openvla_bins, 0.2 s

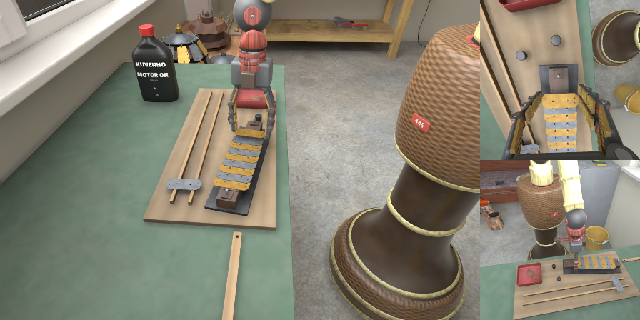R 30 -88 775, 1 80 60, 97 14 -20, 79. Camera 504, -2 -76 -65

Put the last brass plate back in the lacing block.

128 131 131 128 128 128 146
